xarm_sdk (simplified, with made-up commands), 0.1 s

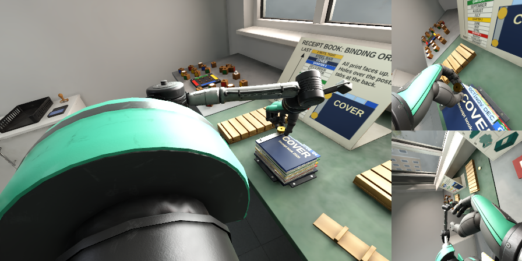R 424 -122 1137, -28 93 25, 70 38 -60, 19, tips 15 30 124, 24 64 125, 6 64 125, -10 40 66, -22 39 59. L 469 477 840, -1 0 -100, -20 -98 0, 26, tips 15 -27 124, 24 -66 126, 6 -71 125, -10 -40 66, -21 -39 59. Base. Head 73 34. Camera 111 85 1250, 13 79 -60, 94 -30 -18
right.set_servo_cartesian([424.1, -121.9, 1136.5, -67.5, -49.3, -0.4])
right.set_gripper_position(171)
right.move_thumb(14.8, 29.9, 123.8)
right.move_index(23.9, 64.2, 125.4)
right.move_middle(6.1, 64.3, 125.0)
right.move_ring(-9.7, 40.4, 65.8)
right.move_little(-21.6, 38.7, 59.4)
left.set_servo_cartesian([469.2, 477.4, 840.4, 179.9, 0.3, -11.6])
left.set_gripper_position(233)
left.move_thumb(15.1, -27.1, 124.0)
left.move_index(23.6, -66.1, 126.0)
left.move_middle(6.2, -70.7, 125.1)
left.move_ring(-9.9, -40.3, 65.7)
left.move_little(-21.4, -38.7, 59.5)
base.move(0.0, 0.0, 0.0)
head.move(72.7, 34.0)

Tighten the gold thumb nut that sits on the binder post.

right.set_servo_cartesian([423.4, -122.0, 1136.8, -67.5, -49.3, -0.4])
right.set_gripper_position(168)
right.move_thumb(15.0, 30.2, 123.9)
right.move_index(23.8, 64.0, 125.4)
right.move_middle(6.1, 64.1, 125.0)
right.move_little(-21.3, 38.7, 59.3)
left.set_servo_cartesian([468.0, 476.2, 839.3, 180.0, 0.8, -12.0])
left.set_gripper_position(204)
left.move_thumb(15.1, -30.4, 123.9)
left.move_index(23.5, -65.3, 124.9)
left.move_middle(6.2, -70.9, 125.1)
left.move_ring(-9.9, -40.4, 65.9)
left.move_little(-20.8, -38.6, 59.5)
base.move(0.0, -0.1, 0.0)
head.move(72.5, 34.1)
